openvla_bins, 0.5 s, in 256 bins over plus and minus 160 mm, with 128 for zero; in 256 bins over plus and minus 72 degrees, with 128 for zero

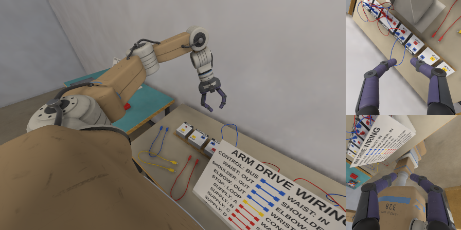R 422 260 82, -38 56 74, 8 81 -58, 28, tips 0 -23 146, 0 22 146. L 206 -36 552, 41 81 42, -91 34 25, 29, tips 0 23 146, 0 -22 147. Base. Head 50 44. Camera 1526, 0 -72 -69

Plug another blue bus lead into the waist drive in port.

128 128 128 128 128 128 57 128 128 128 128 128 128 116 133 166 97 145 101 59 128 128 128 128 128 128 128 128 128 128 128
